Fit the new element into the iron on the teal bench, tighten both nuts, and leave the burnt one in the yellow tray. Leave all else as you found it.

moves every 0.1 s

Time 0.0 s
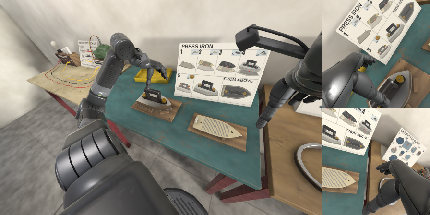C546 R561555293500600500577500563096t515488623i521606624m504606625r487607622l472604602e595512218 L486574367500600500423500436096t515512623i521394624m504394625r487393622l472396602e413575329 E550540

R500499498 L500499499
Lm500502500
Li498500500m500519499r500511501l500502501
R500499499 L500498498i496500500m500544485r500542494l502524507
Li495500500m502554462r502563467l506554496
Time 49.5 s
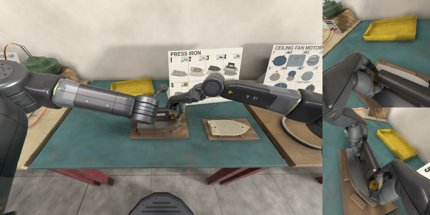C547 R514598331481595477424500564014t516527624i516567625m506544565r490540558l478540553e607548284 L480598329519596522576500436013t514472624i515434625m507456567r490460559l478460553e415534300 E500537

R502499499500521499500t499498500m500500506r500499504l500499503 L499499501500540500500
R502498498500530499500i499501500m500500502r500499503 L498499501500554500500e444500470
R500499497500534499500m500500502r500500502l500500502 L497499500500557499500t500502500m500500501r500500501l501500501
R499499497500537500500m500500502r500500502e498503502 L498499501500554499500m500500502r500500502e455503468
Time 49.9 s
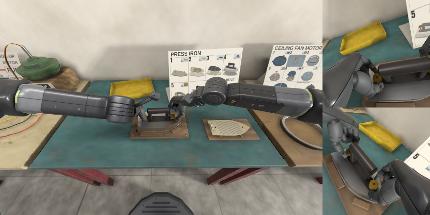C546 R515598331475596486452501588016t516525624i515568625m506543570r490540563l478539556e609543282 L481598330528596505522499402013t515472624i515433625m507456567r490460559l478460554e396534290 E500537

R500500497500541500500r500500502 L499499501500550499500
R501499498500546500500m500500502r500500502l501500502 L501498502501544499500l500500501e483493483
R500498498501550500500m500500502 L501497502501538499500
R499498497501552499500t499504500i500497500r500501501l500500502 L500497501501534499500t501497500i500499500m499500506r500500506l500500505
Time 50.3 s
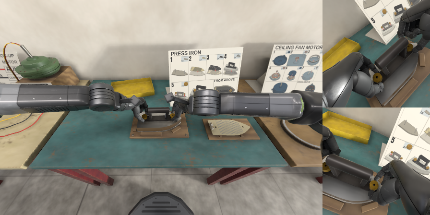C547 R515598331471596503513501599016t516525624i515569625m507543573r490540565l479539559e603544287 L480598330526596487460499409014t514474624i515433625m507456568r490460561l479460555e388532282 E500537

R498499497500554499500t499505500i500495500l500500501 L500498501500531498500i500502500r500500505
R498499497500551499500e445499527 L500499501500528499500t501493499i501507499m500500502r500500502l500500502
R499499497500534499500t501503499i500498499e459494517 L501498501501520499500t501489497i502512497m500500497r500500497l500500497
R501499498500511499500t502507498i501495498m500501498r500500498l500500498 L501498500501508499500t501488496i502512496l501500497
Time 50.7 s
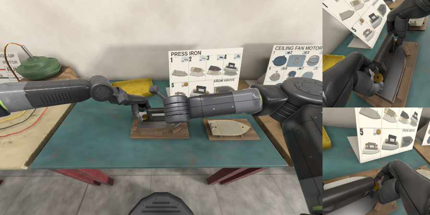C547 R515598330479595521570500571011t514528624i515565625m507543574r490540566l479539560e585544298 L481598330521595479429500430010t516471624i516436625m506456572r490460564l479461558e388536283 E500537

R502500500499482499500t502512497i502489497m500500497r500500497 L501499498500491500500t500486496i501512496m500500497r500500497l501499498
R503499501499460500500t502512497i502489497m500500497l501500497 L501498498500478501500t500487497m500500497r500500497l501499498
R503499501500450500500t501513497i502489497m500500497r500500497 L500498497500472501500i501511497m500500497l500500498e500487496
R502499502500449500500i501489497m500500497r500500497l501501497 L500499497500470500500m500500497r500500497l500500498e499502499
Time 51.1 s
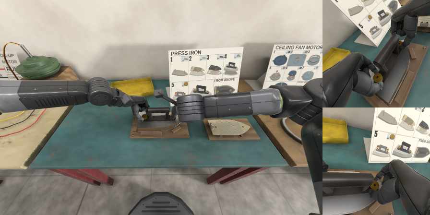C547 R514598331473596510534500594009t516529624i516563625m507543570r490540562l479539557e597543291 L480598330524596484446499416009t515470624i515436625m506456568r491460560l479460555e387531282 E500537

R501499502500451500500i501489497m500500497r500500497 L500500497500467500500i502512497m500500497l500500498
R501499502500455501500t499513496m500500497r500500497l500500498 L500499498500462500500
R501499501500458501500m500500497l500500498 L500499497500458500500m500500497r499499498l500499498
R501499501500461501500m500500497r500501497l500500498 L501499497500452500500e531498525
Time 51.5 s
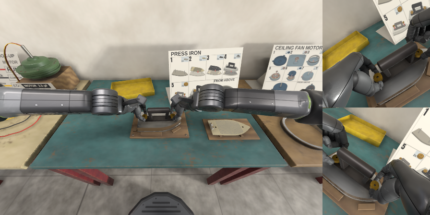C547 R514598331473596491471501596009t516530624i515564625m507544566r491540559l479540554e608543283 L480598330529596498495499400009t515469624i516436625m506456564r490460558l479460552e390534285 E500537

R501499502500463501500 L501499497500446501500
R500499502500465501500i502487496m500501498l500501499 L502499497500442501500m500499499r500499499l500499499e558495536
R500499502500469501500t499509497i502490497 L502499497500445501500t502491497i501509497
R500499501500478501500t500503499i501497499m500500501 L502499497500462501500t500497499i500503499
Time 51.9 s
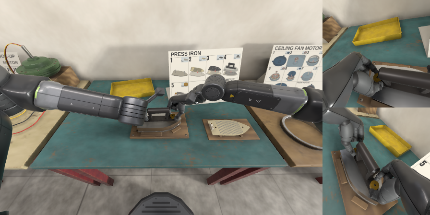C546 R514598331480596479430501571009t516530624i515564625m507544564r491541557l479541552e608545283 L480598330523595519566499425010t515470624i516436625m506455562r490459556l478458551e410533298 E500537

Rt500499500i500501500r500500501l500499501 L501499498500485501500t501500500i500499500m500501501r500501501l500501501
R501498500500508500500i499501500 L499499499499517500500t500501500i500499500e484496492
R501499499500523500500t499499500i500502500 L498499501499543500500t501502500i501499500
R500499497500532500500t499498500i500502500 L497499501500556500500t500503500i500498500e442501468
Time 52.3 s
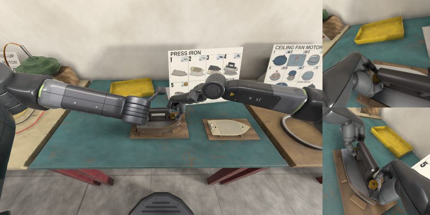C547 R515598331478596480434501575012t516528624i515566625m507544565r491541558l478540553e608544282 L480598330525596515555499416012t515472624i516433625m506456563r490460557l478459552e406533295 E500537

R499499496500535500500e501492498 L497499501500557500500t500502500
R500499497500539499500m500500501e498506503 L498499501500554500500t500502500i500499500m500500501r500500501l501500501
R500499498500543500500t500499500m500499502r500499502l501500502 L500499502500549499500m500500506r500500504l500500503e472499476
R500499498500547500500 L501499501500542499500m500501507r500501504l500501503e486492485
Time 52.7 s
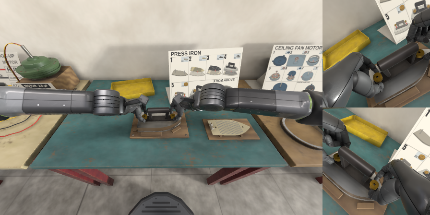C547 R515598331472596494482501598014t516526624i515568625m507544566r491541558l479540553e608544283 L480598330528596494483498401015t515474624i516432625m506457565r490460559l478459553e389533284 E500537

R500498498501549500500m500500504 L500498502501537499500t500501500i499499500m500500506r500500506
R499498497501552499500t499504500i500497500m499501508r499500507l500499505 L500498502501533498500t500496500i499504500m500499506r500500506l501501505
R498499496500555499500 L500498502500531498500m500499504
R498499497500548499500t500499500i500496500l500500504e446498526 L501498501500527499500i500505500
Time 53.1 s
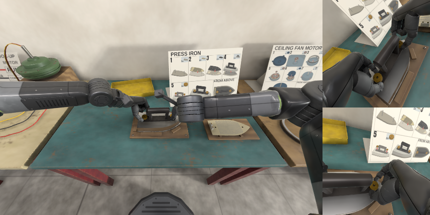C546 R515598331474596515552501586013t514527624i515566625m506544573r490540565l479539558e592544294 L480598330523596481439499421012t515472624i515434625m507456574r490460566l479461559e388533283 E500537

R498500498500530499500t501503499i500499499m500500501r500500501l500500501e464493515 L501498500501518499500t501498499i501502499r500500499
R500500499500506499500t502508498i501494498m500500498r500500498l500501498 L501499499501504500500t501493498i501507498m500500498r500500497l500500498
R502499500499477500500t501513497i501489497m500500497r500500497l501500497 L501498498500488500500t501488496i502512496m500500497
R503499501499457500500t501509498i501492498m500500497r500500497 L501498497500477501500t500488497m500500497r500500497l501500497
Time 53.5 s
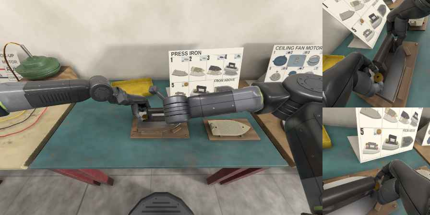C547 R515598330477596518562500578010t515529624i516564624m506544573r490540564l479539558e588542296 L481598330522596480433500426010t515471623i516436625m507456572r490460564l479460558e388534283 E500537

R503499501500449500500t500509498i501491498m500500497r500500497l501501497 L500499497500471501500t501488497i502512496m500500497r500500497e500491497
R502499501500450500500t500512497i501490497m500500497r500500497l501500497 L500499497500470500500m500500497r500500497l501499498e499506500
R502499501500452500500t500514497i502489497m500500497r500500497l500500498 L500499497500466500500t503489497m500500497r500500497l500500498
R501499501500456500500m500500497r500500497l500500498 L500499497500462500500m500500497r500500497l500500498
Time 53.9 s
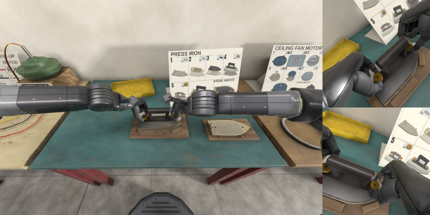C547 R514598331472596498497501600009t516530624i515563625m506544569r490540561l479539554e605542286 L480598330528596490470499405009t514470623i516436625m507456568r490460561l479460555e388533283 E500537

R501499501500459501500t499513497m500500497r500501497l500500498 L501499497500458500500
R501499502500461501500t499512496m500500497l500501498 L501499497500451500500m500500497r500499498l500499498e534499527
R501499502500464501500 L502499497500445501500
R501499502500466501500i501487496m500500497r500501498l500501499 L502498497500442501500t503489497m500500497r500499498l500499498e561496536
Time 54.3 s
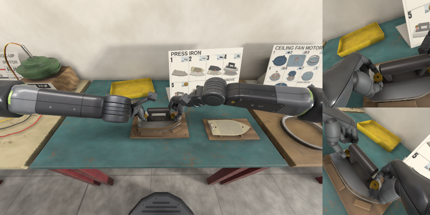C547 R515598331477596483445501584009t516530624i516564625m506544565r490541558l479540552e609542282 L480598330528595509536499407009t514470623i516436625m507456565r491460558l479459553e400533292 E500537

R500499502500471502500t499508498i500492498m500500499r500501499 L503498497500447501500t502492498i500508498m500500499r500500499l500500499
R500499501500481501500t499502500i500498500m500500501r500500501 L502498497501466502500t501498500i500502500m500500501r500500501l500500501
R500499501500490501500t500499500i501501500r500499501l500499501 L501499498500485501500t500501500i500499500
R500499500500496500500t499499500i501501500 Li501499500r500500501
